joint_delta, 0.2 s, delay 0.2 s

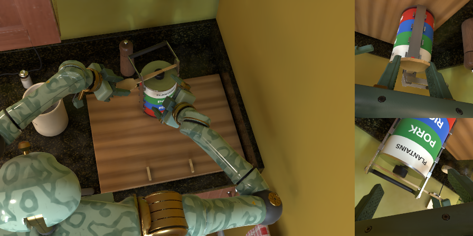R joints -1 63 -6 125 53 -48 -6, 482 -329 221, 83 25 -50, -54 58 -61, 110. L joints 72 -8 -69 59 88 -66 3, 529 -202 224, 20 -66 -72, 96 29 0, 43. Torso joints 471. Base. Camera -253 -162 1489, 45 -13 -88, -18 -98 5

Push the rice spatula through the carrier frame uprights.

R498501501499501503498500 L503483503474504503485490 B500500500
